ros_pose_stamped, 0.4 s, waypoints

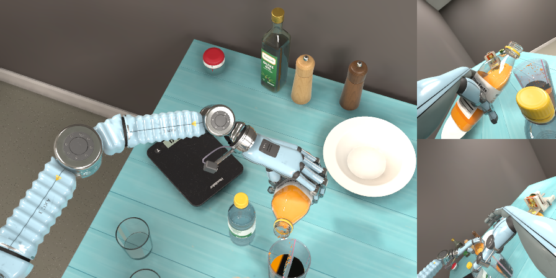R 561 -28 407, -14 96 -24, 99 14 -1, 108, tips 16 23 126, 25 155 127, 7 155 127, -11 156 122, -28 156 103. L 715 287 170, 5 -21 -98, -81 57 -17, 74, tips 16 -40 128, 24 -129 127, 6 -131 127, -11 -137 122, -27 -137 107. Camera 457 -210 1363, 8 50 -86, 96 -27 -6
right_pose: {position: {x: 0.5610, y: -0.0283, z: 0.4074}, orientation: {x: -0.517, y: -0.593, z: -0.403, w: 0.468}}
right_gripper: {position: 0.1080}
right_thumb: {thumb_x: 0.0161, thumb_y: 0.0228, thumb_z: 0.1263}
right_index: {index_x: 0.0249, index_y: 0.1553, index_z: 0.1273}
right_middle: {middle_x: 0.0065, middle_y: 0.1551, middle_z: 0.1273}
right_ring: {ring_x: -0.0114, ring_y: 0.1558, ring_z: 0.1225}
right_little: {little_x: -0.0280, little_y: 0.1559, little_z: 0.1030}
left_pose: {position: {x: 0.7153, y: 0.2873, z: 0.1700}, orientation: {x: 0.452, y: -0.885, z: 0.108, w: 0.025}}
left_gripper: {position: 0.0739}
left_thumb: {thumb_x: 0.0160, thumb_y: -0.0395, thumb_z: 0.1278}
left_index: {index_x: 0.0245, index_y: -0.1291, index_z: 0.1274}
left_middle: {middle_x: 0.0063, middle_y: -0.1308, middle_z: 0.1274}
left_ring: {ring_x: -0.0114, ring_y: -0.1372, ring_z: 0.1225}
left_little: {little_x: -0.0272, little_y: -0.1367, little_z: 0.1068}

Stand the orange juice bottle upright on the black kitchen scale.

right_pose: {position: {x: 0.5604, y: -0.0281, z: 0.4077}, orientation: {x: -0.516, y: -0.593, z: -0.403, w: 0.468}}
left_pose: {position: {x: 0.6883, y: 0.3542, z: 0.1743}, orientation: {x: 0.510, y: -0.808, z: 0.246, w: 0.165}}
left_gripper: {position: 0.0592}
left_thumb: {thumb_x: 0.0159, thumb_y: -0.0478, thumb_z: 0.1286}
left_index: {index_x: 0.0242, index_y: -0.1205, index_z: 0.1275}
left_middle: {middle_x: 0.0062, middle_y: -0.1250, middle_z: 0.1265}
left_ring: {ring_x: -0.0112, ring_y: -0.1362, ring_z: 0.1225}
left_little: {little_x: -0.0276, little_y: -0.1363, little_z: 0.1070}
